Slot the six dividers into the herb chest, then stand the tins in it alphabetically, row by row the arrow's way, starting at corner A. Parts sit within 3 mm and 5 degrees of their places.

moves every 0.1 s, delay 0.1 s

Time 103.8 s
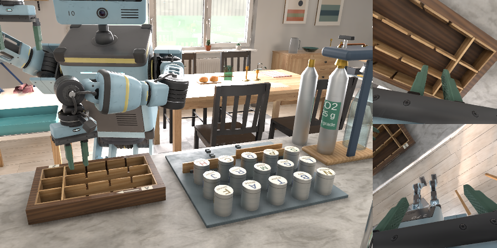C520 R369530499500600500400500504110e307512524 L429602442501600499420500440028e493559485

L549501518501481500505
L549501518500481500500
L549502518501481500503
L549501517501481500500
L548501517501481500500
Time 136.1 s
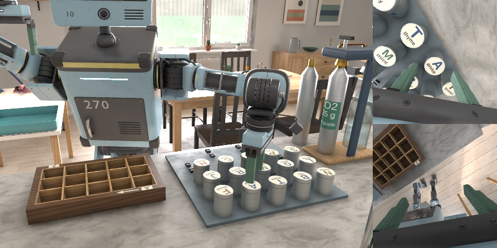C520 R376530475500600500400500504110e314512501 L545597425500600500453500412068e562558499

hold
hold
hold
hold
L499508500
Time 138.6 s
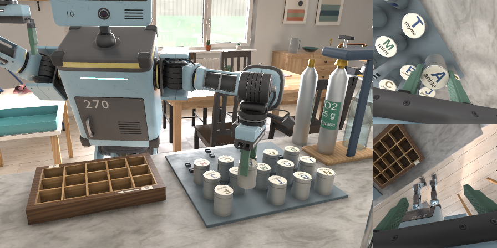C520 R376530475500600500400500504110e314512501 L538592426500600500454500411047e561557497

L453491510500499500500e494496491
L451499511
L451500510
L450503510501500500500
L450502510
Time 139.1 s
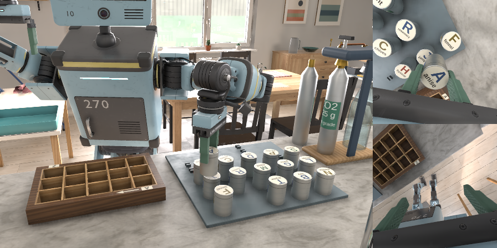C520 R376530475500600500400500504110e314512501 L514590432500600500455500411047e558557492

L450501510
L450501510e483496481
L451501511e481487481
L452501510500499500500e480489481
L457501509e478495481
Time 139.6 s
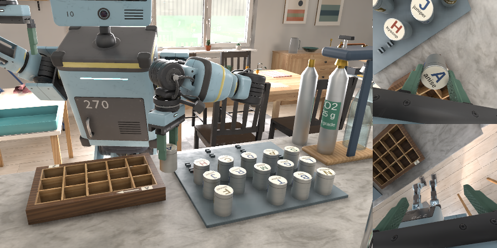C520 R376530475500600500400500504110e314512501 L487590438501600500455500411047e548555482

L464502508
L475500505
L486501503
L494500501
hold
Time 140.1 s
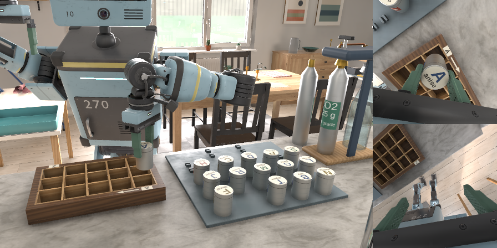C520 R376530475500600500400500504110e314512501 L472591441501600500456500410047e539554474

hold
hold
L500508500
L499517499499500501500
L499527499
L500533500
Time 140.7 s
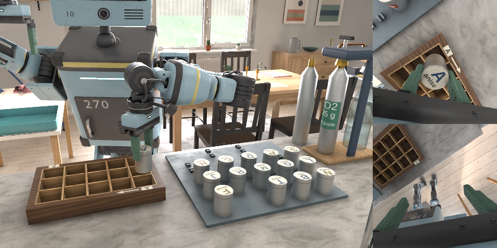C520 R376530475500600500400500504110e314512501 L472595441500600499456499410047e539556475

L500533500
L500528500e502510502
L500519500
L500511500
L500505500
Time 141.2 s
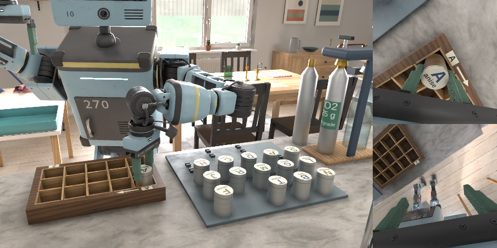C520 R376530475500600500400500504110e314512501 L472610440500600499455499410047e540562476

hold
hold
L500500500500500500512
hold
hold
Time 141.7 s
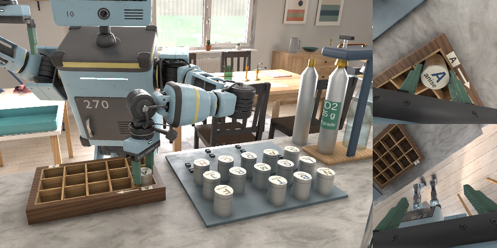C520 R376530475500600500400500504110e314512501 L472611440500600499455499410059e540563476

L500499500
L500491500500500500510
L500476500
L509471500
L524476500
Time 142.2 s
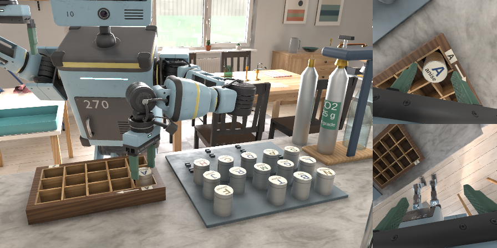C520 R376530475500600500400500504110e314512501 L473603440500600499455499410069e541560476

L539486500
L548495499
L552500499e528497529
L552501499
L552501500
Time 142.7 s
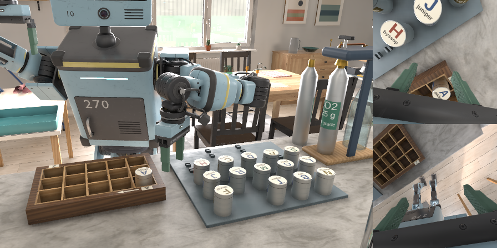C520 R376530475500600500400500504110e314512501 L496600440500600499455499410069e553558487

L552502500
L553501499
L553501499
L552501499
L552501499
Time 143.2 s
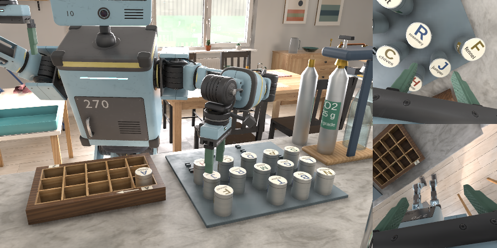C520 R376530475500600500400500504110e314512501 L527600439499600499455499410069e566558505

L552501499
L552501499
L552501499e506495514
L553502499
L553501499500499499500
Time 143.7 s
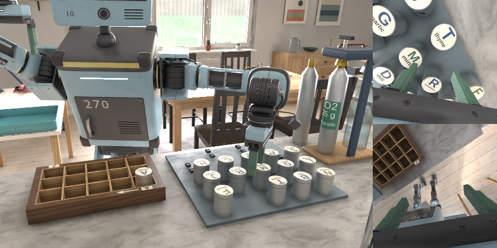C520 R376530475500600500400500504110e314512501 L553601438499600499455499410069e569558512

L552501499
L549501500
L543501500
L533501499
L521501499
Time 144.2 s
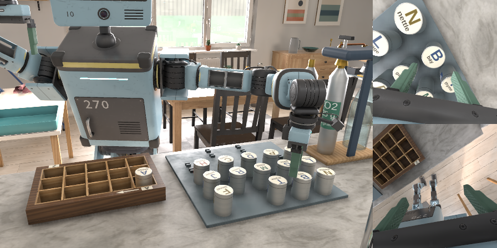C520 R376530475500600500400500504110e314512501 L579602438500600500456500410069e570558514

L510500500
L504500500
hold
hold
hold
L499505499501500500500
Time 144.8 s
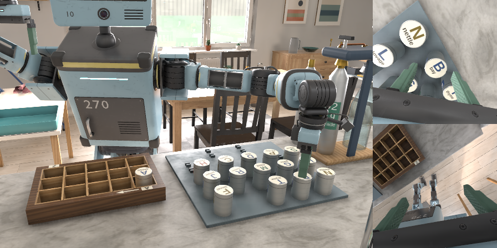C520 R376530475500600500400500504110e314512501 L583602438500600500456500410069e570558513

L498511498
L498517498
L499520499
L500517501
L500511501
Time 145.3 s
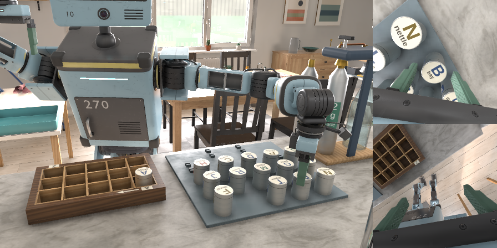C520 R376530475500600500400500504110e314512501 L583608437500600500456501410069e569559512

L500505500
hold
hold
L500500500500501500470
hold
